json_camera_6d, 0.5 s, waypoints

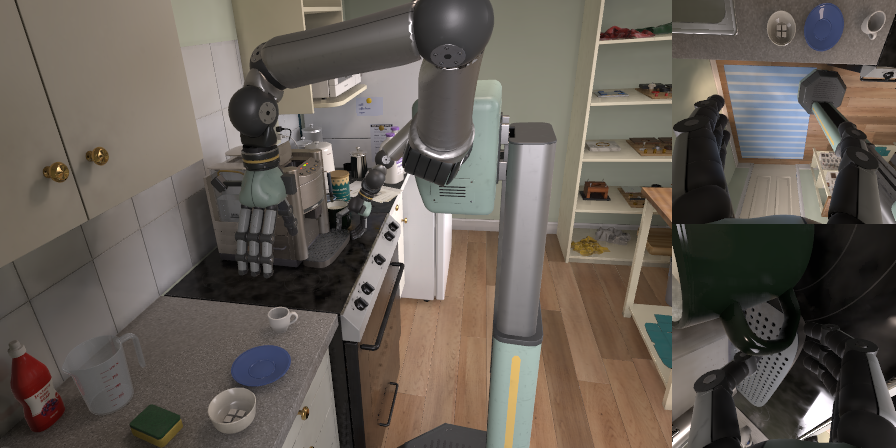R 42 24 1779, -45 83 32, 89 37 27, 45, tips 0 -32 145, 23 30 147, 0 31 147, -23 31 147. L -107 38 800, 9 91 40, 33 -41 85, 126, tips 0 76 145, 23 -74 147, 0 -74 147, -23 -74 147. Base. Camera 790, -9 -91 -41
{"right": {"position": [0.042, 0.024, 1.779], "rotation": [-0.106, -0.409, 0.906, 0.888, 0.371, 0.272], "gripper": 0.045, "thumb": [0.000, -0.032, 0.145], "index": [0.023, 0.030, 0.147], "middle": [0.000, 0.031, 0.147], "ring": [-0.023, 0.031, 0.147]}, "left": {"position": [-0.107, 0.038, 0.800], "rotation": [-0.940, -0.058, 0.335, 0.328, -0.410, 0.851], "gripper": 0.126, "thumb": [0.000, 0.076, 0.145], "index": [0.023, -0.074, 0.147], "middle": [0.000, -0.074, 0.147], "ring": [-0.023, -0.074, 0.147]}, "base": [0.000, 0.000, 0.000]}

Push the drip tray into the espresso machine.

{"right": {"position": [0.034, 0.029, 1.775], "rotation": [-0.105, -0.405, 0.908, 0.885, 0.378, 0.271], "gripper": 0.045, "thumb": [0.000, -0.033, 0.145], "index": [0.023, 0.030, 0.147], "middle": [0.000, 0.031, 0.146], "ring": [-0.023, 0.030, 0.147]}, "left": {"position": [-0.108, 0.038, 0.800], "rotation": [-0.941, -0.061, 0.333, 0.329, -0.406, 0.853], "gripper": 0.126, "thumb": [0.000, 0.076, 0.145], "index": [0.023, -0.074, 0.147], "middle": [0.000, -0.074, 0.147], "ring": [-0.023, -0.074, 0.147]}, "base": [0.000, 0.000, 0.000]}
